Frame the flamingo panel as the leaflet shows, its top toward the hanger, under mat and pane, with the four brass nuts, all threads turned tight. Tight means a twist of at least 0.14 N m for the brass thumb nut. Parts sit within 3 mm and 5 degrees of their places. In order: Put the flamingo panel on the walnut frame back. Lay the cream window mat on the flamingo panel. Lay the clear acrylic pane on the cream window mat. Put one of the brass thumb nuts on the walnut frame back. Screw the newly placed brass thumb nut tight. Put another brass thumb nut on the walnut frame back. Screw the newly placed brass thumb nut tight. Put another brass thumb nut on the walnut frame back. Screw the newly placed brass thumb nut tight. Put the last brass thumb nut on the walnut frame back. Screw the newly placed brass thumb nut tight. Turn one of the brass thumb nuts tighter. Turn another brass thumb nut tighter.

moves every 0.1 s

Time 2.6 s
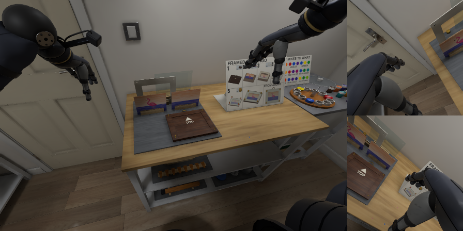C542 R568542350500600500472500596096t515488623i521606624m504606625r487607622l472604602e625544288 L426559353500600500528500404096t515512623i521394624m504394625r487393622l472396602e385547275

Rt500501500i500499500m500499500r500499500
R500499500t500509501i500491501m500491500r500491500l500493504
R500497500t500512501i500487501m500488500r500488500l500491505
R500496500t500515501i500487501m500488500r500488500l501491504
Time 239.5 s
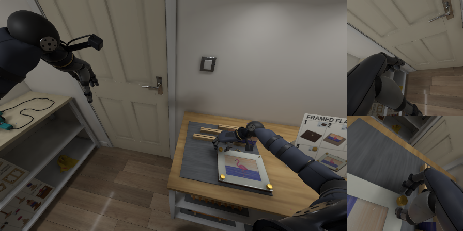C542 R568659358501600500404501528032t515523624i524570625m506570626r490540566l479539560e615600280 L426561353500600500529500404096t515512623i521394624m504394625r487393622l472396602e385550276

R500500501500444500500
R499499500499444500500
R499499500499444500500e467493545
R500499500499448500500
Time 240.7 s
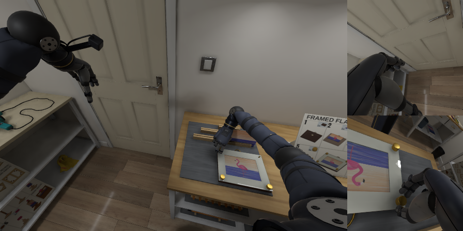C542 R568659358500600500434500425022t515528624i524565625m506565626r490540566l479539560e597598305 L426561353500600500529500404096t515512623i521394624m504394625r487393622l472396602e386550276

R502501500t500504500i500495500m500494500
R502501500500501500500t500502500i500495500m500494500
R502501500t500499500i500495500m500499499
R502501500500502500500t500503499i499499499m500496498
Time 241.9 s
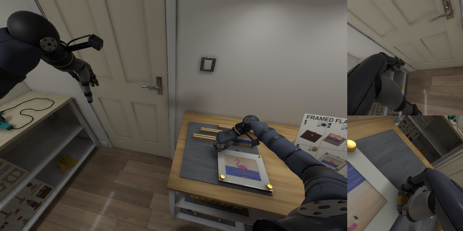C542 R569660358500600499400500505013t515532624i524560625m506561626r491540560l479539554e612599286 L426561353500600500529500404096t515512623i521394624m504394625r487393622l472396602e386550276

R501499500500551500500r500501497l500501498
R500499500501549500500e516499466
R499499500501547500500e499522464
R499499500501547501500t501513496r499501499l500501499e483538464
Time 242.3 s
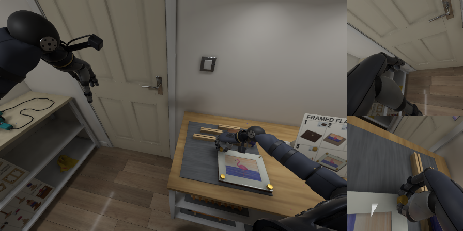C542 R569660358500600499429501570013t515532624i524559625m505560625r491541557l479540552e618601271 L426561353500600500529500404096t515512623i521394624m504394625r487393622l472396602e385550276

R500499500501547500500e475539469
R500499500500548499500
R499499500500550499500r500502499l500501499
R500499500500551499500
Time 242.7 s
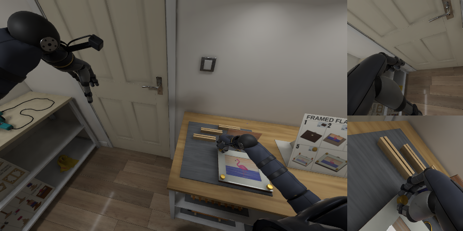C542 R569660358499600500492500600013t514532624i524559625m505560625r490542557l478541552e604618261 L426561353500600500529500404096t515512623i521394624m504394625r487393622l472396602e386550276

R500499500500552500500
R500499500500552499500
R500499500500552499500
R499499500500552499500
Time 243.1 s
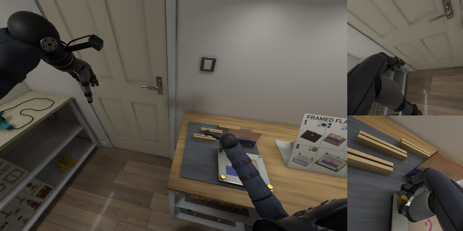C542 R569660358499600501563500578013t514532624i524559625m506560625r490543556l478542551e580631264 L426561353500600500529500404096t515512623i521394624m504394625r487393622l472396602e386550276

R499499499500551499500
R499499499499551499500e456500535
R499499500499551500500
R499499500499538499500
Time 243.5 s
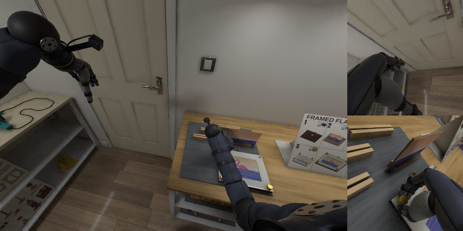C542 R569660358499600501599500513013t514532624i524559625m506560625r490543556l478542551e560632278 L426561353500600500529500404096t515512623i521394624m504394625r487393622l472396602e386550276

R499498499499517499500t501512496i499495498m500493497
R499498499500504500500t501513496m500492497
Rt501509498i499497499m501494498
Rt501508498
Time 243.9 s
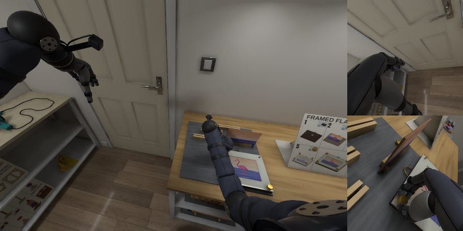C542 R568660358500600501600500497013t514532624i524559625m506560626r490543556l478542551e556631281 L426561353500600500529500404096t515512623i521394624m504394625r487393622l472396602e385550276

R500499500500499500500t500504499i499498500m500497499
R500499500500497500500t500501500i500499500m499500500
R500499500500489500500t500499500i500501500m499501500
R500499499500480500500t500498499i500503499m500503499e520504486
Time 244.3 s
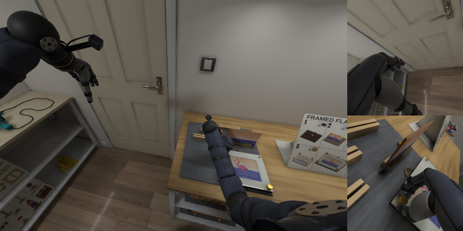C542 R569660358500600500600500505016t514530625i524560625m505562626r490543556l478542551e558632279 L426561353500600500529500404096t515512623i521394624m504394625r487393622l472396602e386550276

R501499499500468500500t500497499i500504499m500504499
R501499499500456500500t500493500i500508500m500508500r500499502l500499502
R501500499500449501500m500506500r500499504l501498503
R500500499500447501500t501497501r500497505l501498506e556490470
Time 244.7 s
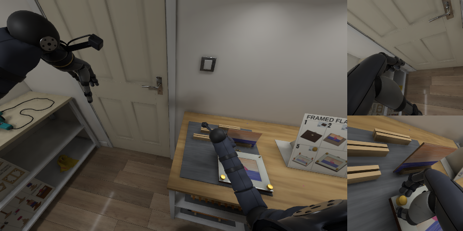C542 R569660358500600500580500560030t514524624i524568625m506569626r490542558l478541553e574632268 L426561353500600500529500404096t515512623i521394624m504394625r487393622l472396602e386550276

R500500500500447500500r500499506l500499503
R500500500501447501500m501500500
R500500500501447501500r500501503l500500502
R501499500500447501500r500500502
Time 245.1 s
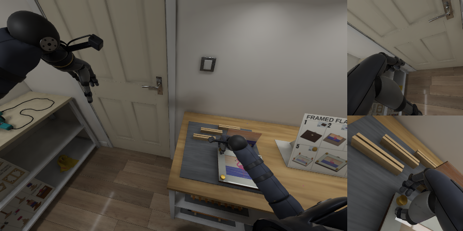C542 R568660358500600500513500599031t515523625i524569625m506570625r490541564l478540556e598622261 L426561353500600500529500404096t515512623i521394624m504394625r487393622l472396602e385550276

R501499500500449501500
R501499500500451502500r500499501l500500502
R501500500500453501500
R501499501500455501500r500500501
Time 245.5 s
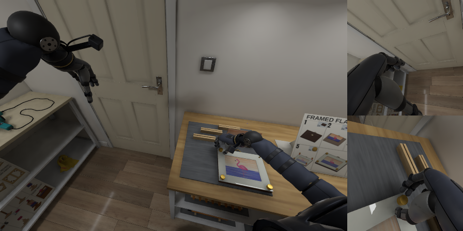C542 R568660357501600499442501582031t515523625i524569625m507570625r490540566l478540559e617603268 L426561353500600500529500404096t515512623i521394624m504394625r487393622l472396602e385550276

R501499502500455501500l501499501
R502499502500453501500
R501499501500449502500
R500499500500447501500
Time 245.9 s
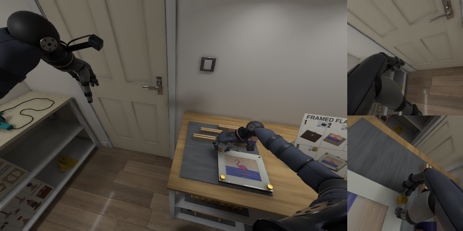C542 R569660358500600500403501524031t515524625i524569625m507570625r490540566l479539560e614600281 L426561353500600500529500404096t515512623i521394624m504394625r487393622l472396602e385550276

R499499501500447501500
R499499501499447500500
R499499500499451500500
R500498500499469499500
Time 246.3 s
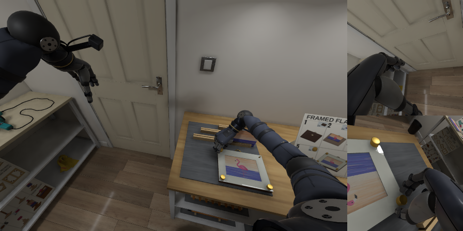C542 R569660358499600500413499450031t515524625i524569625m507570625r490540566l479539560e602600298 L426561353500600500529500404096t515512623i521394624m504394625r487393622l472396602e386550276

hold
hold
R500500499500500500500
R500500500
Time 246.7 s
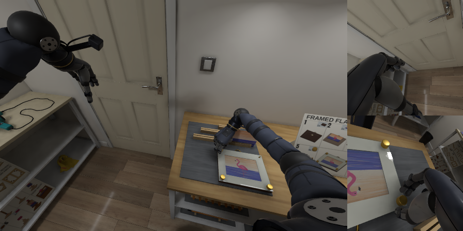C542 R569660358500600500419500442031t515524625i524569625m507570625r490540566l479539560e600600301 L426561353500600500529500404096t515512623i521394624m504394625r487393622l472396602e385550276

hold
hold
hold
R500501500
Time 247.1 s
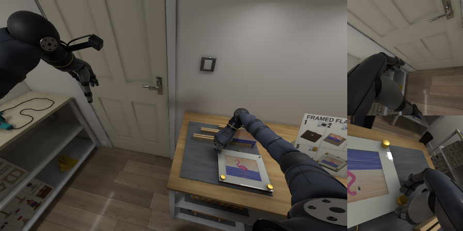C542 R569660358500600500419500442031t515524625i524569625m507570625r490540566l479539560e600600301 L426561353500600500529500404096t515512623i521394624m504394625r487393622l472396602e386550276

hold
R500501500
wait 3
Rt500506500i500496500m500495500
R501500500
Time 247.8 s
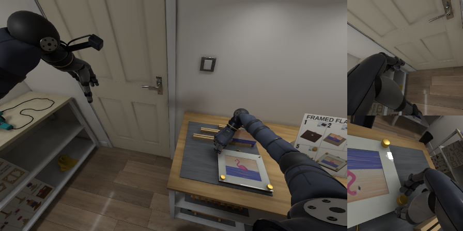C542 R569660358500600500419500442029t515525625i524569625m507569625r490540566l479539560e600600301 L426561353500600500529500404096t515512623i521394624m504394625r487393622l472396602e385550276

R501500500500501500500t500506500i500496500m500495500
R501500500t500506500i500496500m500495500
R501501499500501500500t500506499i500496500m500495500
R501501499500501500500t500507499i500495500m500500499
